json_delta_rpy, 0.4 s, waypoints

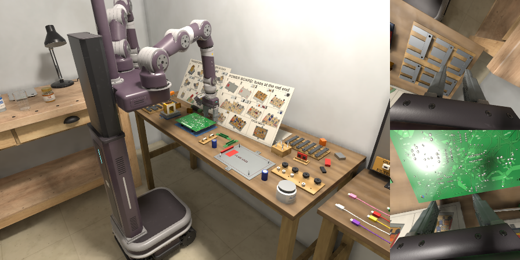R 427 -110 38, -1 0 -100, -3 100 0, 71. L 247 420 159, 0 0 -100, -30 96 0, 36. Base. Camera -437 -1160 678, 51 72 -47, 80 -60 -5

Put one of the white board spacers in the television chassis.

{"right": {"position": {"x": -13.3, "y": 0.8, "z": -3.4}, "rotation": {"roll": 0.1, "pitch": -0.2, "yaw": 0.0}}, "left": {"position": {"x": -0.3, "y": 0.0, "z": 0.0}}, "base": {"forward": 0.0, "left": 0.1, "turn_left": 0.0}}
